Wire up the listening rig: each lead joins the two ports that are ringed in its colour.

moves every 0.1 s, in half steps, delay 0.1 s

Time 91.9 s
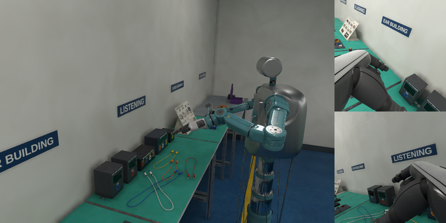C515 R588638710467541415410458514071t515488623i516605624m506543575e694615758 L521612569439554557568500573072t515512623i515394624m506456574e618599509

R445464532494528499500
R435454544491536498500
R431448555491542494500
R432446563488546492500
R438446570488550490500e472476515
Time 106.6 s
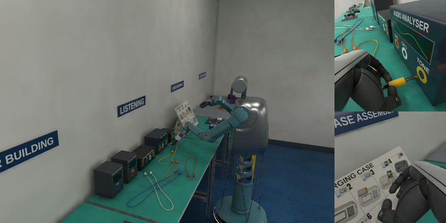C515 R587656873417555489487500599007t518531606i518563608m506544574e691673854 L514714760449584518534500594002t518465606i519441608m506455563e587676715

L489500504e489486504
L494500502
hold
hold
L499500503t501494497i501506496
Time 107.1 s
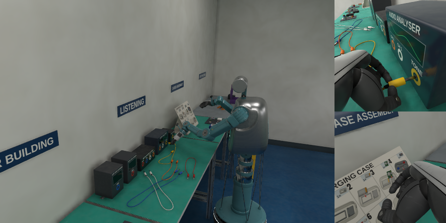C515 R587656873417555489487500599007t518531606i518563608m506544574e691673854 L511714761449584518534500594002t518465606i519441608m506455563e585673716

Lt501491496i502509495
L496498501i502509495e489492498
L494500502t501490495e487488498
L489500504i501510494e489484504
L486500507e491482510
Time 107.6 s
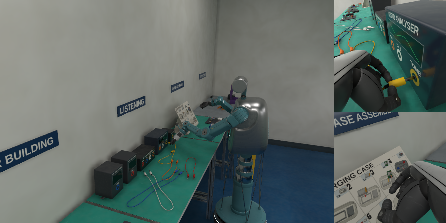C515 R587656873417555489487500599007t518531606i518563608m506544574e691673854 L510714762449584518533500594001t518465606i519442607m506455563e583671717

L482498509t502489495i502511494e490478514
L478500510t502487493i502513493e489474517
L476498511t503485492i503515491e490472520
L475498513t503483490i499517488e494470524
L475498513t505481490i498519486e495466527
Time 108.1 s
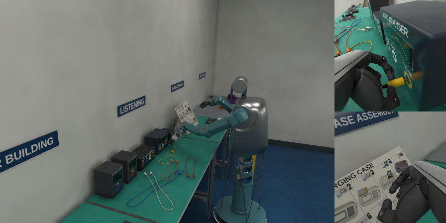C515 R587656873417554489487500599007t518531606i518563608m506544574e691673854 L506714763449584518533500594001t515464605i521441608m506455563e580665721

L476498511t506480488i503520485
hold
L487498505t506480488i504520487
hold
hold
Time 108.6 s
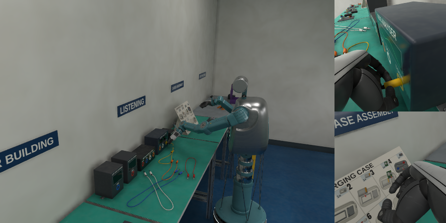C515 R588656873417554489487500599007t518531606i518563608m506544574e691673854 L504714764449584518533500594000t514464605i518441607m506455563e580662724

L500498500t506481489i504519488
L509498495t505484492i503516490e490514472
L511500494t505486492i503515491e489508476
Lt504488493i502513492
Lt502488494i501512493
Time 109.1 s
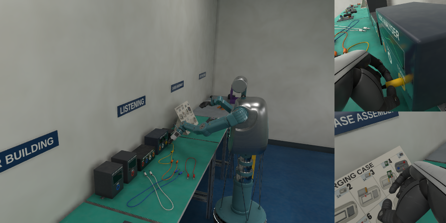C515 R587656873417555489487500599007t518531606i518563608m506544574e691673854 L505714764449584518534500594001t517464606i520441608m506455563e579663720

Lt502488494
Lt502489494
L506500498t501494497i501506497
L506498498t501500500i501500500
L506494498t500501500i500499500
L509486497t500501500i501498500
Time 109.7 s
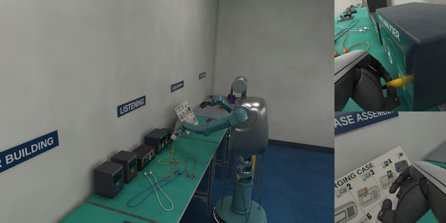C515 R587656873417555489487500599007t518531606i518563608m506544574e691673854 L505713764449584518534500594003t517465606i519441609m506455563e579663720

L516468492502502499500t500502500i501498499
L530450483502504499500t500503500i500497500m500500502e479516442
L534444471506514498500m500501506
L529452458513530495500t501501500i499499500m500500506
L521460446521542494500t501501500m500500506
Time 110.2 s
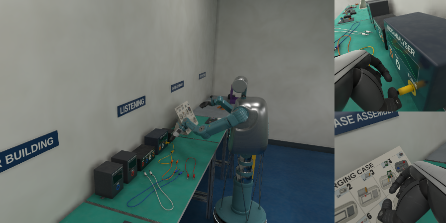C515 R587656873417554489487500599007t518531606i518563608m506544574e691673854 L511703760451584525541497591007t517468606i519437608m506456567e574668702

L514466440525552493500m500500505
L508472440525560493500m500501504e500498341
L499480443522564496500
L489486446518566498500m500500502
L482494449515568501500
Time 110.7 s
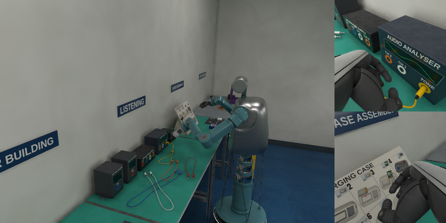C515 R587656873417554489487500599007t518531606i518563608m506544574e691673854 L515696746477577559578478558007t517469606i518437608m506457573e575668664

L476498451514568503500
L474504452512568504500
L473508454513564506500
L472520459514556510500
L476530464513548512500
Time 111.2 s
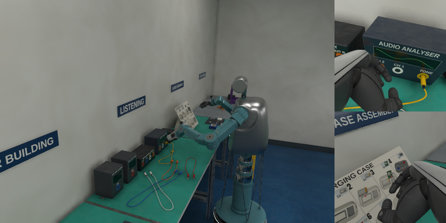C515 R587656873417555489487500599007t518531606i518563608m506544574e691673854 L511696735515570570598478502007t517469606i518437608m506456574e578659647

L480540467512544515500
L481544471512544517500
L484546472513544519500
L487542475512542517500
L491536480510534516500
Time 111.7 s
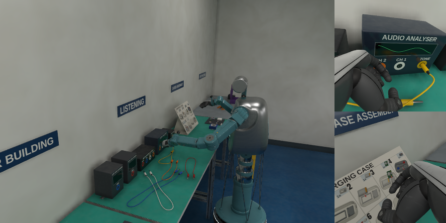C515 R587656873417555489487500599007t518531606i518563608m506544574e691673854 L507706727532566569593491465007t517469606i518437608m506456574e577664653

L494522489506520511500
L499510496501508504500
hold
hold
L500500500
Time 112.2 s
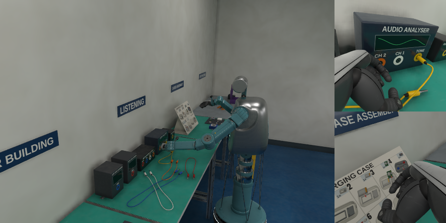C515 R587656873417555489487500599007t518531606i518563608m506544574e691673854 L506710725538564566587500450007t517469606i518437608m506456574e575666661

L504504505496500501500
L511510517488502507500
L516520533479502512500
L523524545474502516500
L526528548474500518500
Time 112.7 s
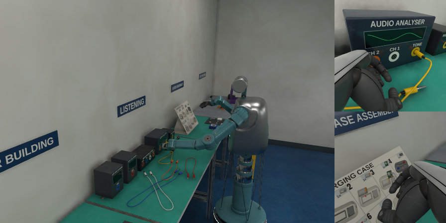C515 R587656873417555489487500599007t518531606i518563608m506544574e691673854 L509715730534575556586499449007t517469606i518437608m506456574e576666659

L524530542478500514500
L519530534484500510500
L510526522
L507524512
L503520503
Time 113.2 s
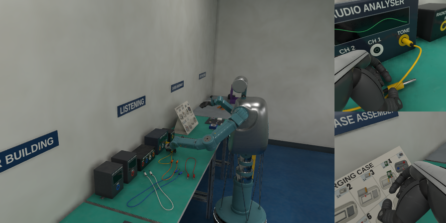C515 R587656873417555489487500599007t518531606i518563608m506544574e691673854 L512722738528584547586500449007t518469606i518437608m506456574e577668661

L500514500t500495501i500505500
L500508500
Lt500496500i500500499
Lt500498499i500499499
L502504499t501499498i501504498m500500499
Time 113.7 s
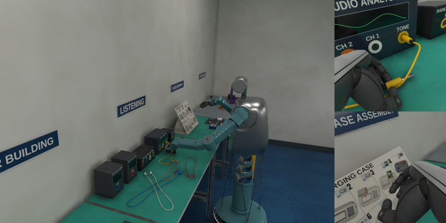C515 R587656873417555489487500599007t518531606i518563608m506544574e691673854 L512723738528584547586500449004t518466607i518438608m507456574e577668661

Lt500495497i501509497m500500497
Lt501491495i502512495m500500497
Lt501489494i502512494m500500497
Lm500500497
Lt501489494m500500497
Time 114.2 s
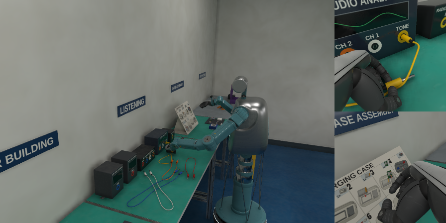C515 R587656873417555489487500599007t518531606i518563608m506544574e691673854 L513724738528584547586500449002t518466606i518442607m507456570e577668661

L502496499m500500497
L504488499i502511495m500500497
L511474496498496501500t501488494m500500497
L521464494498488501500m500500497
L537464495500474500500i502512494e523492445
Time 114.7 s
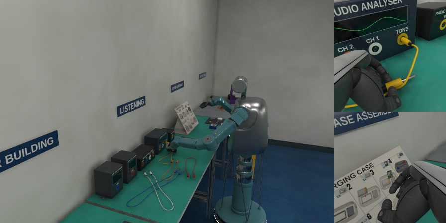C515 R587656873417555489487500599007t518531606i518563608m506544574e691673854 L515719737526584547588500453002t517466607i518442607m507456565e578666656

L549470499500460500500m500499498e541512449
L556472503500450500500e552532462
L558472502500444500500t502487493e556544480
L551474505500440500500e553554504
L538480512501438502500i503513493e542560534
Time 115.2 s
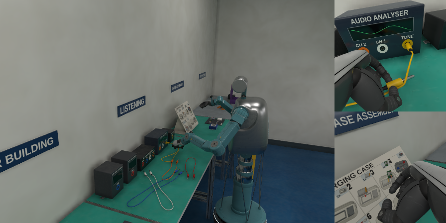C515 R587656873417555489487500599007t518531606i518563608m506544574e691673854 L527712738503585553600499495002t520466607i518442608m507455563e590675649

L525486516500436500500e532560559
L518488521500438500500
L517490524500438500500
L516494528500438500500
L509498531497438499500
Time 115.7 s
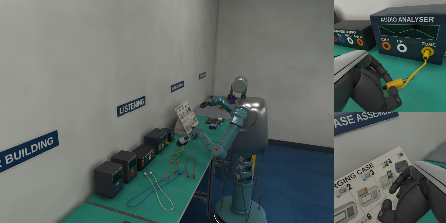C515 R587656873417555489487500599007t518531606i518563608m506544574e691673854 L531709743474584547587499549002t518466607i518442608m507455563e597689669

L498502535497438499500t501487492e500516617
L491506539498438501500e494502619
L487510541498440501500
L488508538499448498500
L489506529499458498500
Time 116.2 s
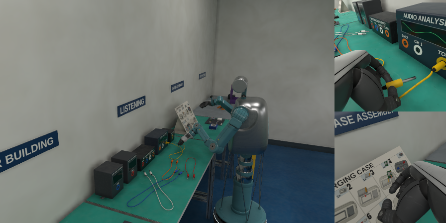C515 R587656873417555489487500599007t518531606i518563608m506544574e691673854 L529710751454585527550500587001t517465606i518443608m507455563e597689699

L493504517500474500500
L498502507500488500500
hold
hold
hold
B500492500
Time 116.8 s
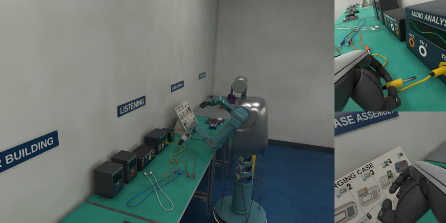C515 R587656873417555489487500599007t518531606i518563608m506544574e691673854 L528711753451585521538500592001t517465606i518443608m507455563e596687706

B500478500
B500463500
B500452500
L501500504498500501500 B501445500
L500500500 B501444500
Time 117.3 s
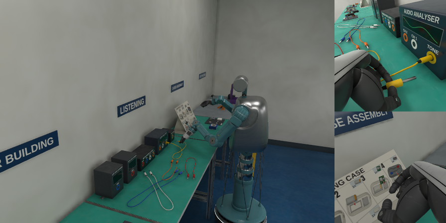C515 R594656889417555489487500599007t518531606i518563608m506544574e698673873 L534711769451585521539499592001t517465606i518443608m507455563e604687725

B500448500
B500456500
B500469500
B500485500
hold
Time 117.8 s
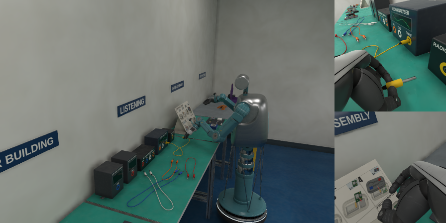C515 R603656911417554489487501599007t518531606i518563608m506544574e706673892 L543711792451585520539500592001t517465606i518443608m507455563e612687744

hold
hold
hold
hold
hold
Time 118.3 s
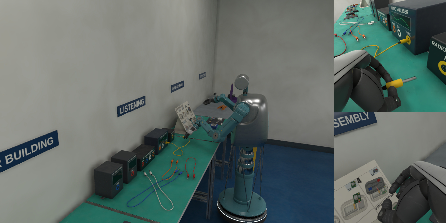C515 R603656911417555489487500599007t518531606i518563608m506544574e706673892 L543711791451585520539500592001t517465606i518443608m507455563e612687744

hold
hold
L491502505
L478506510
L464510517
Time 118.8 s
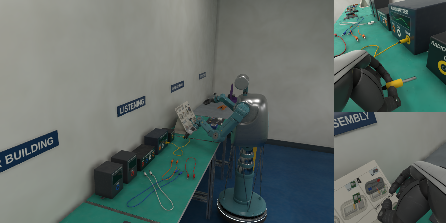C515 R603656911417555489487500599007t518531606i518563608m506544574e706673892 L542711792451585520539500592001t517465606i518443608m507455563e611686745

L456512520e473474520
L460512519e469472515
L471508513e476478509
L485504505
hold
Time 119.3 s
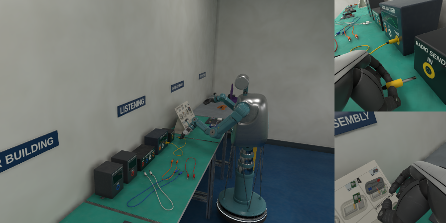C515 R603656911417555489487500599007t518531606i518563608m506544574e706673892 L533714796451585520539500592001t517465606i518443608m507455563e605681749

hold
L492500503503496503500
L485500505504494505500e490488508
L480498509503494508500e483480511
L477500508502494506500e483478512
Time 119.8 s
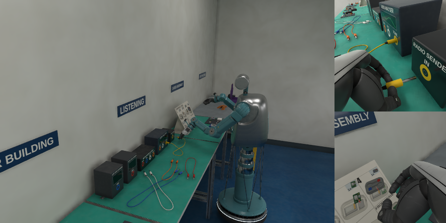C515 R603656911417555489487500599007t518531606i518563608m506544574e706673892 L531714796449583520536499593001t517465606i518443608m507455563e603678750

L479500507e483480512
L481498507e484482510
L485498505e488484507
L489500504e489486506
L494500502e492492503
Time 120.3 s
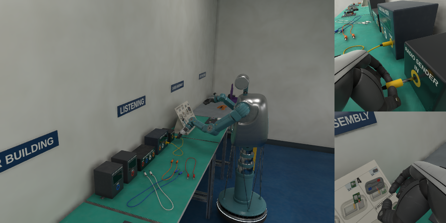C515 R603656911417555489487500599007t518531606i518563608m506544574e706673892 L526714798447582520534499594001t517465606i518443608m507455563e600674753

L496500501
hold
hold
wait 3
L496500501t503482489i504518488
L493500505t503478486i505521485
